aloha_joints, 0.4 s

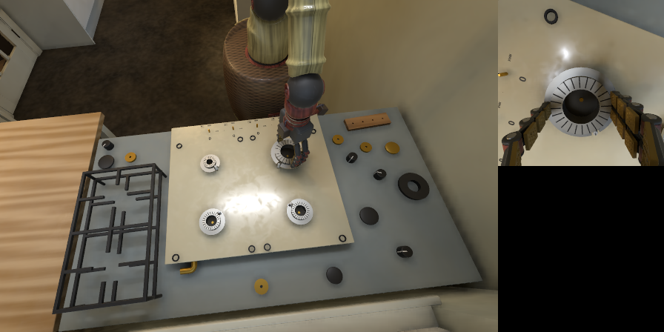R joints 3 -2 43 110 0 30 69, 444 -20 90, 0 0 -100, 95 30 0, 91. Torso joints 268. Base. Camera 781 -193 747, -42 5 -91, 18 98 -4
[0.051, -0.040, 0.746, 1.913, 0.004, 0.519, 1.208, 0.69, 0.268, 0.000, 0.000, 0.000]

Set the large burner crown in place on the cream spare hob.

[0.052, -0.032, 0.750, 1.909, 0.004, 0.512, 1.207, 0.63, 0.268, 0.000, 0.000, 0.000]
